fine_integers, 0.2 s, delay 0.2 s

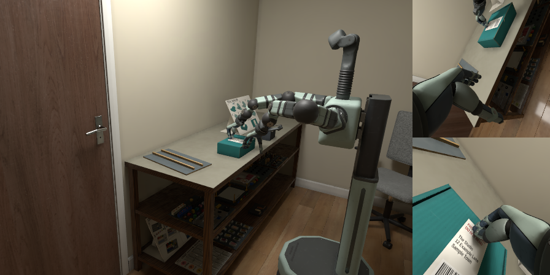R 693 -110 867, 0 0 -100, 100 -7 0, 0, tips 11 36 103, 18 40 105, 3 41 104, -10 42 102. L 407 254 946, -1 0 -100, -90 43 1, 81, tips 12 11 103, 18 -89 104, 3 -89 105, -11 -90 102. Base. Camera -21 1562 1413, 45 -84 -29, -88 -48 2
69311,-10969,86650,22941,21457,38,0,1122,3595,10331,1754,3979,10468,338,4062,10429,-1017,4181,10193,40719,25387,94596,16754,-26439,-50,8060,1247,1077,10295,1759,-8893,10429,292,-8927,10538,-1077,-8973,10248,0,0,0

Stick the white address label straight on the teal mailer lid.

69283,-11575,87022,22934,21478,10,0,1351,4458,10003,1756,3535,10249,359,3876,10347,-1015,4253,10163,40759,25282,94632,16753,-26451,-75,8060,1253,1087,10292,1751,-8822,10428,298,-8946,10536,-1070,-8968,10252,6,-16,-4
